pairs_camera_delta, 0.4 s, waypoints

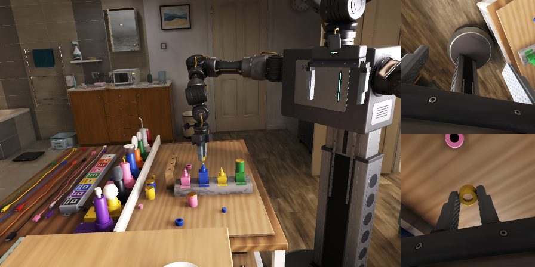R 8 106 1321, 4 95 30, 41 -29 86, 26. L 331 -92 720, 5 95 30, -72 -17 67, 110. Base. Camera 580, -5 -95 -30

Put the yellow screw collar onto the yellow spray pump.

R: position x=+37 y=-9 z=-103 rotation rx=-0.6 ry=-11.2 rz=-3.8 grip=-25 | L: position x=+0 y=+0 z=+0 | base forward=+0 left=+0 turn_left=+0.0
